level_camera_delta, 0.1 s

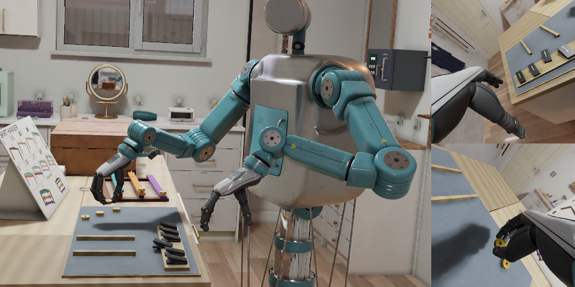R -295 453 1723, 0 100 0, -88 0 -48, 17, tips 15 31 124, 24 63 125, 6 64 125. L 49 404 1374, 0 100 0, 91 0 41, 96, tips 15 12 123, 21 -106 124, 4 -106 125. Base. Camera 530, 1 15 99, 100 -5 0

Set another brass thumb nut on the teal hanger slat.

R499479517500500500485t500508498i499496499m500495499 L500500500 B500500500
